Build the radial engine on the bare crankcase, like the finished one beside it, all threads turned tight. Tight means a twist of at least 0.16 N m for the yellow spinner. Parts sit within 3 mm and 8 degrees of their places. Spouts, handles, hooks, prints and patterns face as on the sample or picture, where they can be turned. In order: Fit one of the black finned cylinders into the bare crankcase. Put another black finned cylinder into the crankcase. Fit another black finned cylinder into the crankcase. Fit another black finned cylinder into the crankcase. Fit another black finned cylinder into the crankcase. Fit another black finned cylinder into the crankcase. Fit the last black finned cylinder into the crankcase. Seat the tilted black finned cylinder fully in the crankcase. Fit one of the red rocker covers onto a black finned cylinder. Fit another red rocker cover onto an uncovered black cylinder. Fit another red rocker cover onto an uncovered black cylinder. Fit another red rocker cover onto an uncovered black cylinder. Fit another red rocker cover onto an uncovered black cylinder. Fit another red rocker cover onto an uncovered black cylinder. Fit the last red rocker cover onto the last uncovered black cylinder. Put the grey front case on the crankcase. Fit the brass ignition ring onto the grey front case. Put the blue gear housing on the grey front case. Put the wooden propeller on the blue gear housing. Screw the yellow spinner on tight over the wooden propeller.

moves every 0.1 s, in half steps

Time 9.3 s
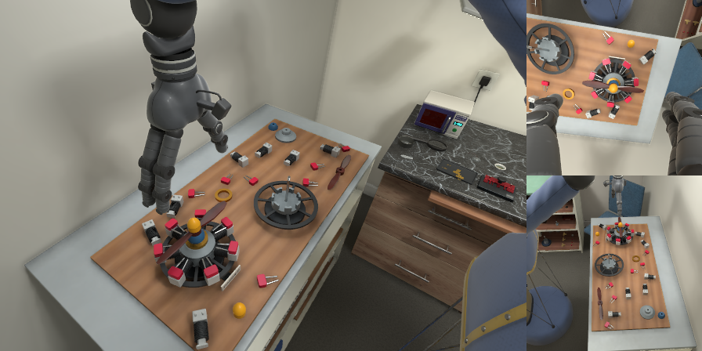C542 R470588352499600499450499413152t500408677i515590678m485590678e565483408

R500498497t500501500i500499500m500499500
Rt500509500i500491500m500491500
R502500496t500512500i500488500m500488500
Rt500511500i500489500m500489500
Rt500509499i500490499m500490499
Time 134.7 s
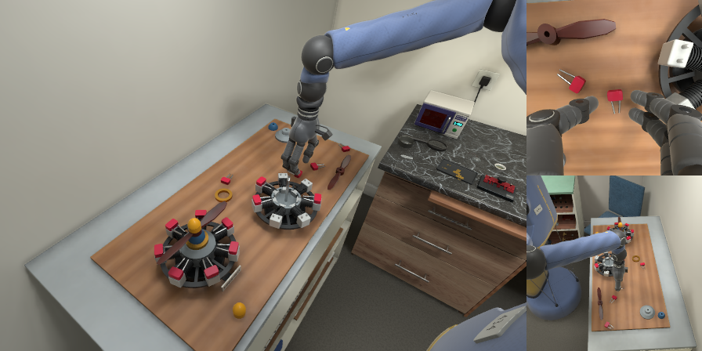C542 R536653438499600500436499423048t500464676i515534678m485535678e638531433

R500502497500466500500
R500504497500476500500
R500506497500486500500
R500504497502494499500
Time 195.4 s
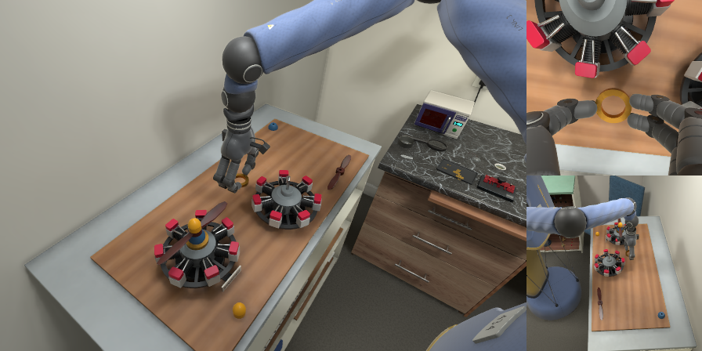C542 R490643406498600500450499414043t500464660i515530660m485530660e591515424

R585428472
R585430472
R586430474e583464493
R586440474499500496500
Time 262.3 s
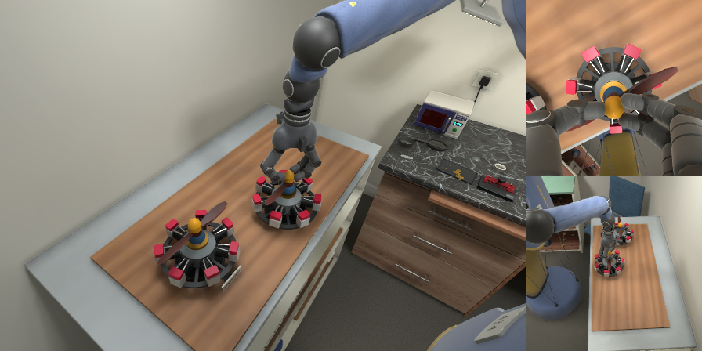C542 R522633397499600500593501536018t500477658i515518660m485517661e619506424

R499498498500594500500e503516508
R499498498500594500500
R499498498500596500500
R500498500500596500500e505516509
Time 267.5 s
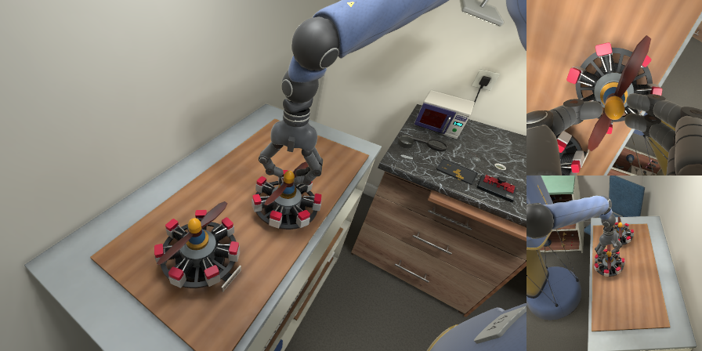C542 R522633397500600500597500476031t500472658i515526660m485526660e618502421

R499496496500406500500e501490494
R499496496500406500500
R499498496500406500500e499488493
R502498496500404500500
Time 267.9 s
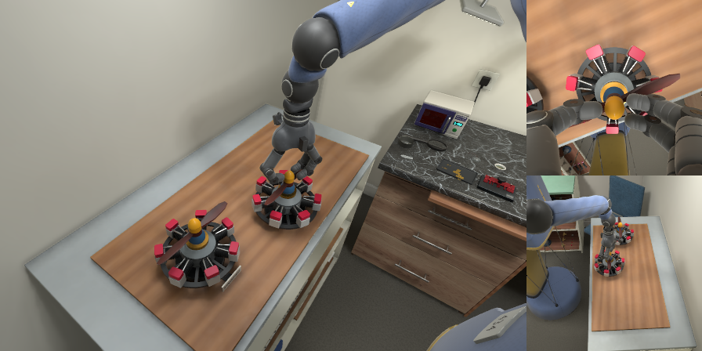C542 R522633397500600500585500553031t500472658i515526660m485526660e617499420

R502496496500404500500e499488493
R500496497500406500500
R500498497500406500500e499488493
R500498497500406500500
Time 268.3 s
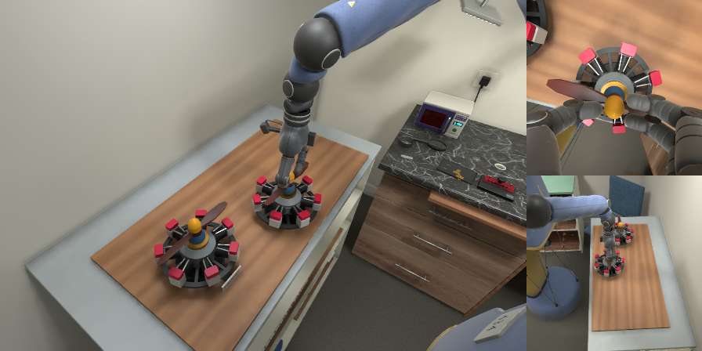C542 R522633397500600500529500596031t500472658i515526660m485526660e617496417

R500496497500406500500e499488493
R500496497500412500500
R502498496500430500500e508524517
R502498496500452500500e515548532
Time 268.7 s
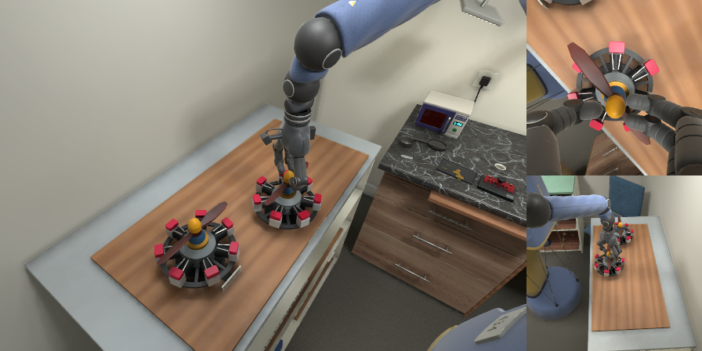C542 R522633397499600500470500596031t500472658i515526660m485526660e617495417

R502498499500476500500
R499498498
hold
hold
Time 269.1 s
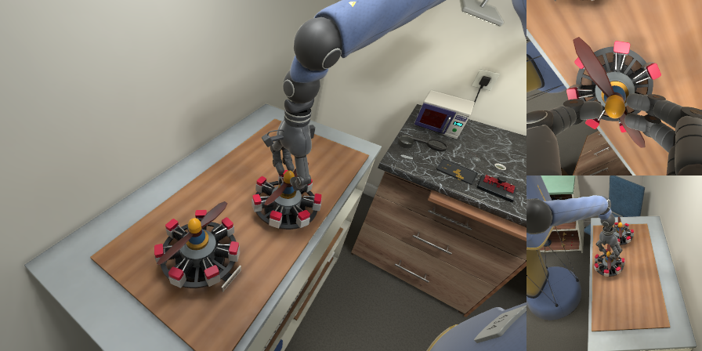C542 R522633397499600500464500593031t500472658i515526660m485526660e618498420

hold
hold
R502498499
hold
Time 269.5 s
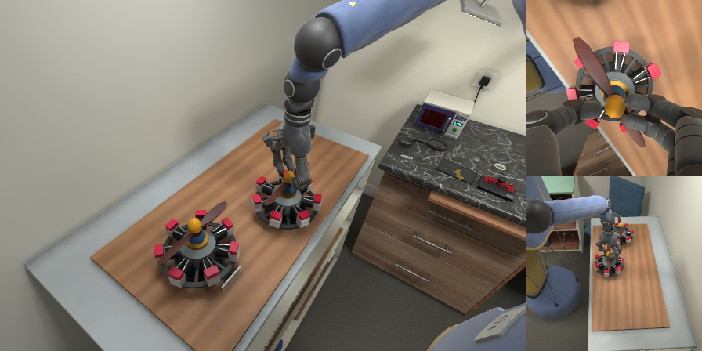C542 R523633397499600500465500594031t500472658i515526660m485526660e618499420

hold
Rt500502501i500498500m500498500
Rt500505501i500495500m500495500
Ri500495500m500495500
Rt500504500i500495500m500495500
Rt500503500i500495500m500495500
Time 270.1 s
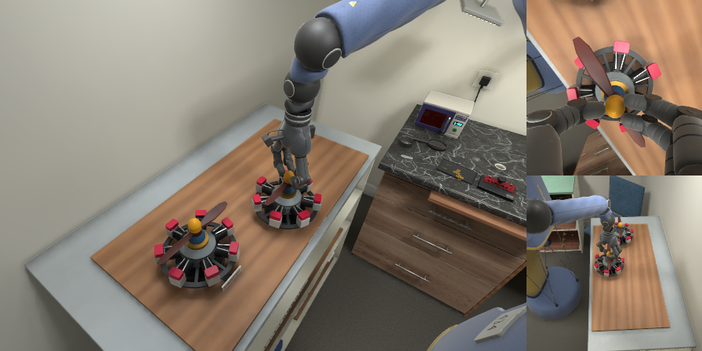C542 R523633397499600500465500594022t500477659i515521660m485522660e618499420

Rt500498500i500495500m500495500
R500498497500502500500i500500499m500495500
R500498497500504500500i500500499m500495500
R500498497500516500500t500501499i500498499m500499499
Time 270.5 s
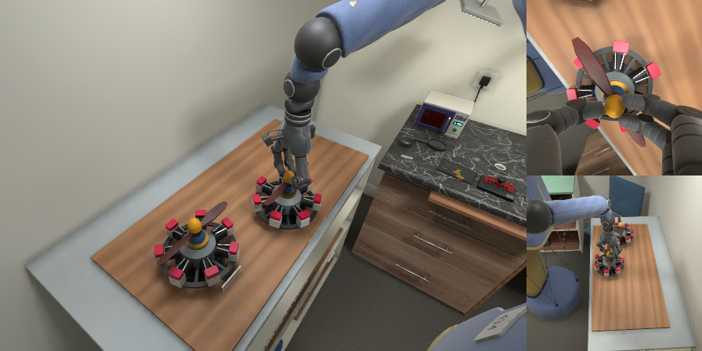C542 R523633397499600500466500594021t500475659i515520660m485517661e618499420

R499498496500534500500t500504498i500496499m500499498
R499498496500560500500t500503499m500500499
R499498496500584500500i500497499m500499499
R500498497500596500500m500498499e505518509
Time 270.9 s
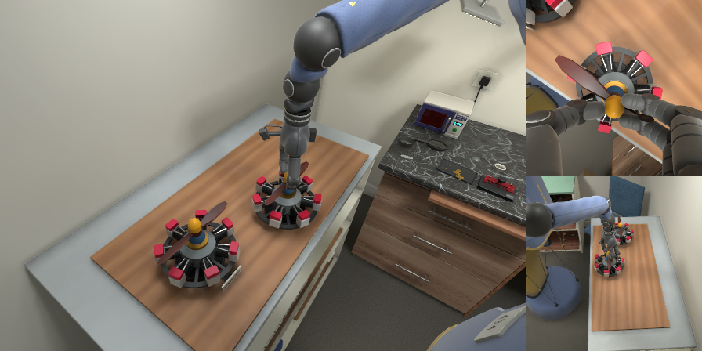C542 R522633397499600500499500600019t500477658i515519660m485517660e619502421

R500498497500598500500t500502499m500497499
R499498496502598499500i500497499
R499498498502598499500t500503499e502516509
R499498498500598500500
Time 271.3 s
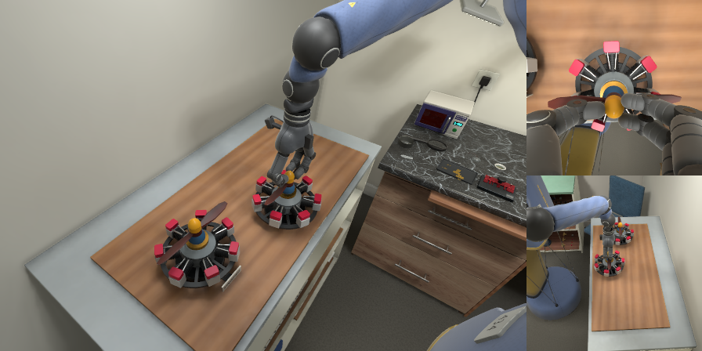C542 R522633397500600500573500568018t500477658i515518660m485517660e619504423

R499498498501598502500e505518509
R499498498501598502500
R499498498500598500500e503516508
R498498501500596500500
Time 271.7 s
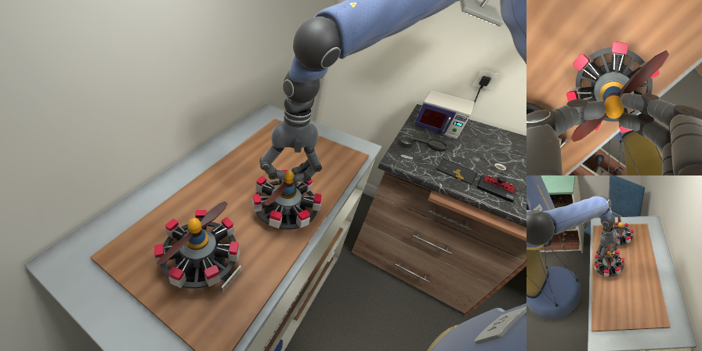C542 R522633397499600500600501501018t500477658i515518660m485517660e620507424

R500498500500598500500
R500500500500598500500e505516509
R500500500500598500500
R500500500500596500500
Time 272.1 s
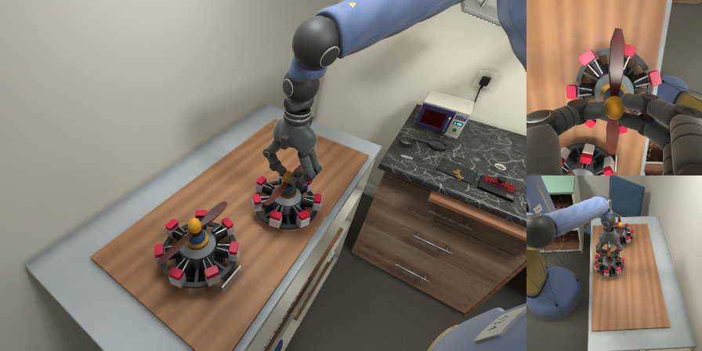C542 R522633397499600500575500433019t500477658i515518660m485519661e620510426

R500500500500596500500e502516506
R500500500502594499500
R500500497502594499500t500501500
R499500498500594500500e506516508
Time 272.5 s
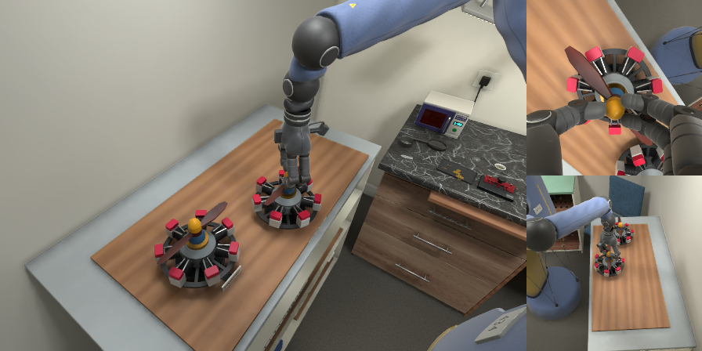C542 R522633397500600500512500401018t500478658i515517660m485520661e621513427

R500498500501594502500m500494497
R502498499503594500500m500495498e505514506
R499498498500592500500m500494497
R497498500500594500500e502514506
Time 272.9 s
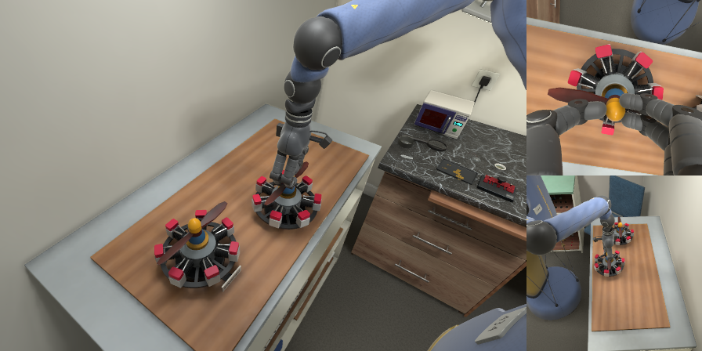C542 R523633397499600500445500416019t500478658i515517660m485521661e621516428

R498498501500594500500m500493497
R500498500500594500500e504512505
R502500499500594500500m500493497
R500500500500594500500m500494498e504514505
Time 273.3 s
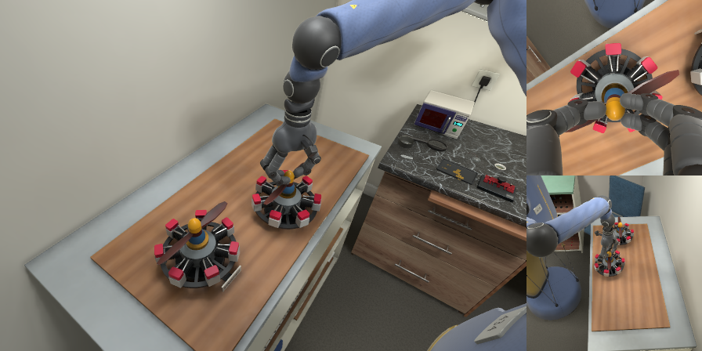C542 R522633397499600500404499472019t500478658i515517660m485521661e621518429

R503500500500590500500m500493497e504506502
R504498499500572500500i500499499e504482492
R504498499500550500500e503478490
R506498498500526500500m500493497
